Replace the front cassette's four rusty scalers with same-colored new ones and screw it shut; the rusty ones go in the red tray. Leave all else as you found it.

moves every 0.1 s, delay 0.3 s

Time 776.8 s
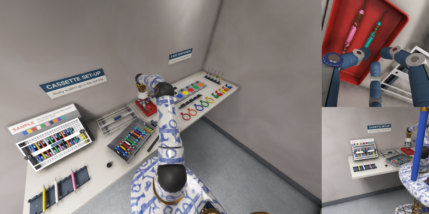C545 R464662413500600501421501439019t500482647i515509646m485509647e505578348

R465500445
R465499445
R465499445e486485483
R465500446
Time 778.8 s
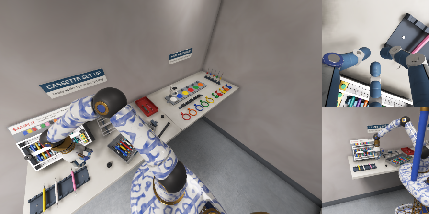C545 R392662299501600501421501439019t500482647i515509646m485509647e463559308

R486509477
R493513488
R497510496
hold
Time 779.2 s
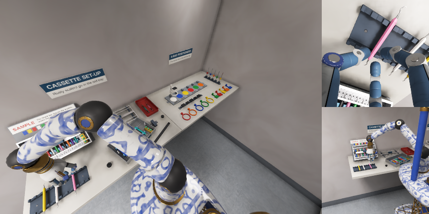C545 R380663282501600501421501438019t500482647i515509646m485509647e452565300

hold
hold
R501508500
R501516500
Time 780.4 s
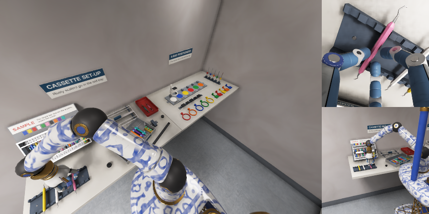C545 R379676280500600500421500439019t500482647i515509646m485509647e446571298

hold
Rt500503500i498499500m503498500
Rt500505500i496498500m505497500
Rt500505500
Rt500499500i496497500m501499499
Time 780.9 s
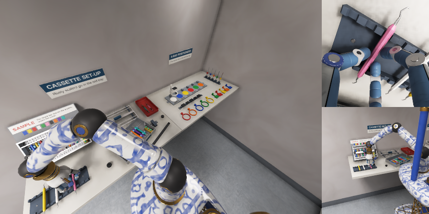C545 R379678280500600500421500439019t500483647i515509646m485509647e445572298

Rt500499499i495496500
hold
Ri495496499
Ri494496499
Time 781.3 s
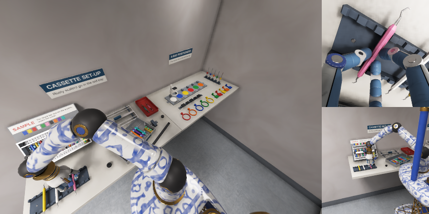C545 R379678280500600500421500439014t500484647i512508647m488508647e445572298

Rt500502499i496497498m502499499
Rt500505498i493495495m506497497
Rt500506497i493494494m507496496
Rm506496497
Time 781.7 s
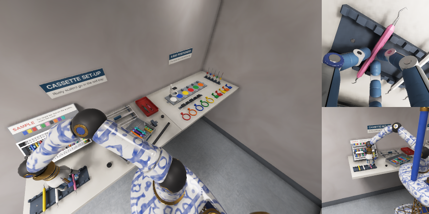C545 R379678280500600500421500439012t500483647i508506648m488507646e445572298

hold
Rt500506498i495495497
hold
R500499500
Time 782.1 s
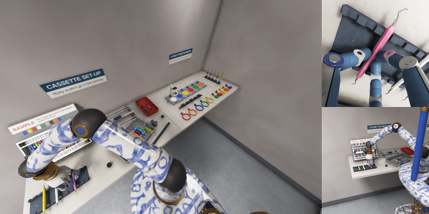C545 R379678280500600500421500439007t500484646i506505646m492506645e445572298

R500496500
R500493500
R500490500
R500487500
R500477501
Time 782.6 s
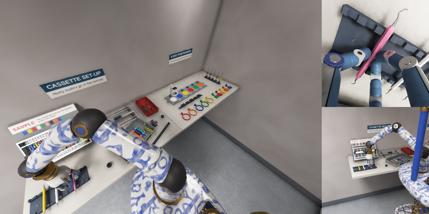C545 R379677280500600500421500439007t500484647i506505646m492506645e446572298

R502469502499499500500
R510471509499498500500
R520479518500497500500
R532489528500496500500
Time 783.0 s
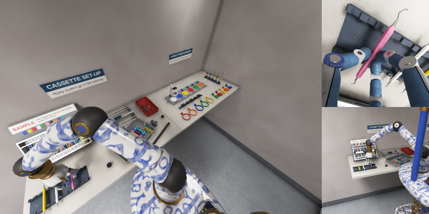C545 R379671280500600500421500438007t500484647i506505646m492505645e448569298

R540496536500495500500
R545499542500494499500e536481521
R547499543500494499500e537482520
R548500543500494499500e538483516
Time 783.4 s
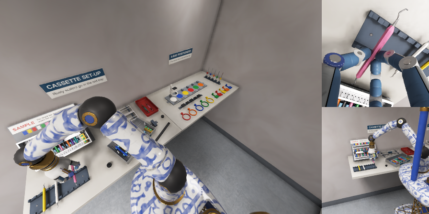C545 R387662287499600500424500435007t500484647i506505646m492505645e457560302

R548500543500494499500e537485512
R547500542500493499500e537487510
R547499543500493500500e536489508
R547499543500494500500e535491507
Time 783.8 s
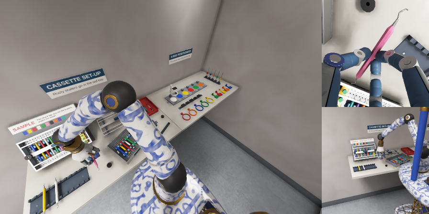C545 R406662304499600500430499429007t500484647i506505646m492505645e473552309

R547500543501494499500
R546500542501494499500
R544500540500494499500
R538505534500495499500
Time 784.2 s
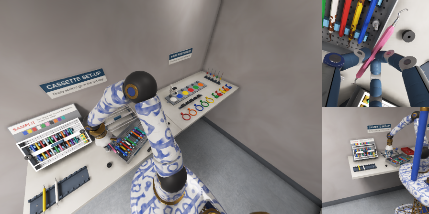C545 R426662322499600499437499422007t500484647i506505646m492505645e488547313

R530510526501496499500
R518515515
R508517507500499500500
R502512503
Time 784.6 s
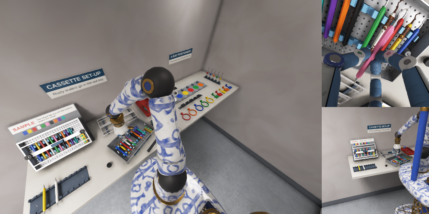C545 R444663338500600499444499417007t500484647i506505646m492505645e500546315

hold
hold
hold
R501507499501499500500
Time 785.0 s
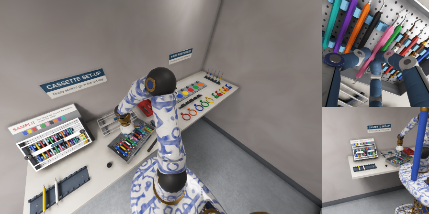C545 R450669343500600499446499416007t500484647i506505646m492505645e501548319

R502513497
R501513497500499500500
R501510499
R501508500
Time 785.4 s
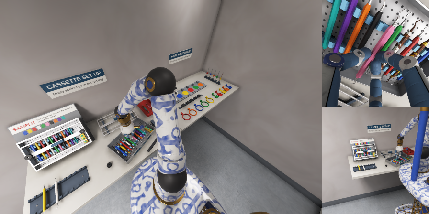C545 R450670343500600500446500416007t500484647i506505646m492505645e501548320

R500506500
R500505500
R500504500
R500503500
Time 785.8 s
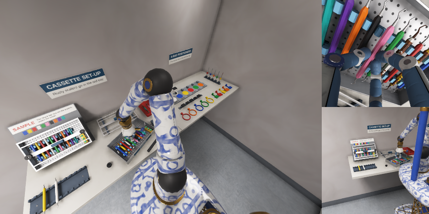C545 R450675342500600500447500415007t500484647i506505646m492505645e499550322

hold
hold
R500499500
hold
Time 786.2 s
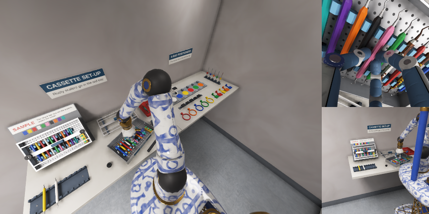C545 R450677342500600500447500415007t500484647i506505646m492505645e498551323

Rt500504498i499497498m500499499
Rt500501499i505501500m496502501
Rt500498500i510503501m493503502
Ri510504501m492503502
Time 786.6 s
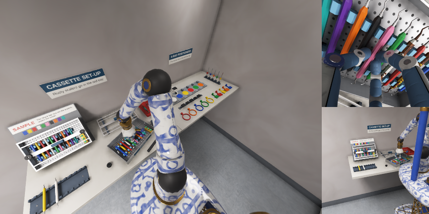C545 R450677342500600500447500415007t500484647i506505646m492505645e498551323

Ri510504501m493503502
Ri507504501m494503502
Rt500498500i506503501m495504501
Rm496504502
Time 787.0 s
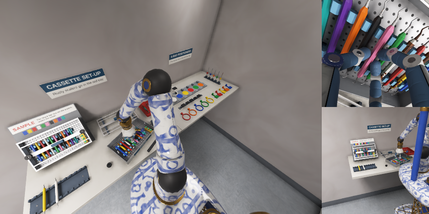C545 R450676342500600500447500415015t500483646i512507646m488507645e498551323

Ri503503502m496504502
Rt500498501
Rm497504502
R499496499i501504502
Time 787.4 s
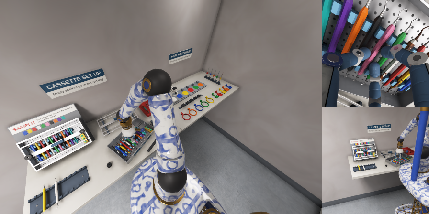C545 R450676342500600500447500415021t500482646i518508646m484508646e498551323

R499487499m498505502
R496484494t500504500i495499500m504500500
R491488487500501500500t500504498i495496497m506496497
R486495483t500506497i491494495m510493495
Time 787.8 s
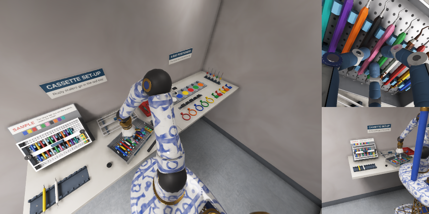C545 R450676342500600500447500415024t500481647i518509647m482509647e499551322

R485498482t500501500i499499499m501498499
R489499486t500502500i497498499m503498499
R495500493500501500500t500503500i496498499m503498499
hold
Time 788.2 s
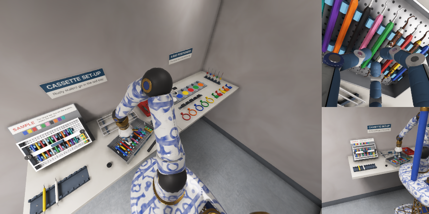C545 R447671338500600500446500416014t500485645i513508645m487508645e498548318

R500500500t500498501i503502502m497502502
Rt500501500i500500501m501500500
R500503500t500497501i503502502m497502502
R500510500
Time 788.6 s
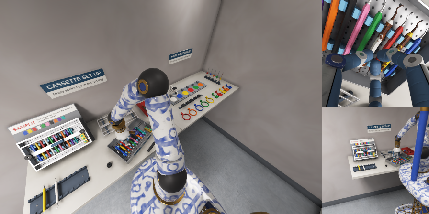C545 R444671334500600500445500416006t500488645i509505644m491505644e496548317

R501513500t500498501i502501501
R501512500
R500509499
R500507500
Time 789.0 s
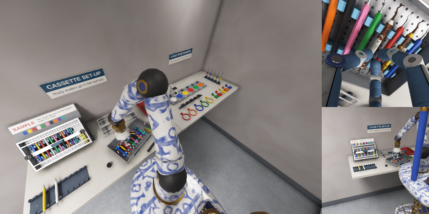C545 R444673334500600500445500416011t500486646i511507646m489507646e495549318

R500505500
R500505500
R500506500m499501501
R501507500
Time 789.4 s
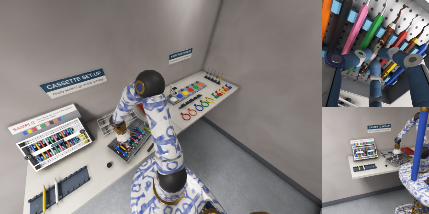C545 R444677334500600500445500416013t500486646i512507646m488507646e493551320

R501507500t500498501
Rt500497502i501502502
Rm498502502
Ri502502502
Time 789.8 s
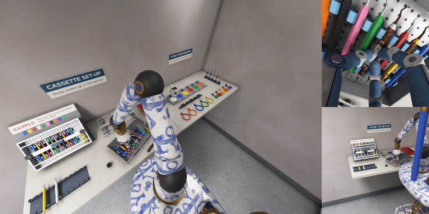C545 R444678334500600500445500416011t500487645i512506645m488506646e492551321

Rt500496502i502503502
Rt500497501i498500501m502500501
Rt500498501i497499501m503499501
hold
Rt500498501i496499500m504498500
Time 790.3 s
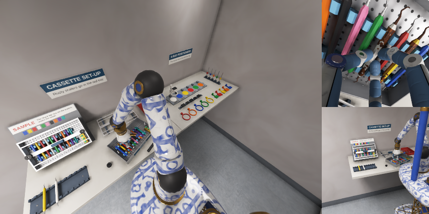C545 R443678334500600501445500416010t500487646i512506646m488506646e492551321

Ri496498500m505498500
Ri495498500
Rm505498500
Ri494498500m506498500
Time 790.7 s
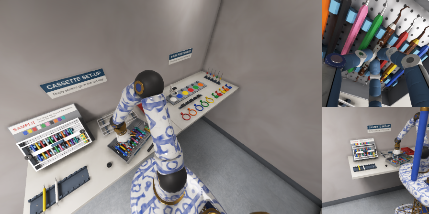C545 R443678334500600501445500416009t500486646i511505646m489505647e492551321

hold
Ri496499498m504499498
Rt500504498i492497495m508497495
Rt500505498i491496495m510496494
